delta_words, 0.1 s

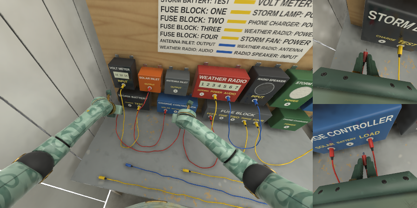R 146 592 419, 11 82 57, 98 -1 -19, 11. L -231 593 489, 9 82 57, 99 1 -17, 11. Base. Head 0 47. Camera 1477, 0 74 68, 100 0 0

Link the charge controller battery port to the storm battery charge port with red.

R left 4 away 3 close 11 L right 5 down 1 away 1 close 11 B500500500
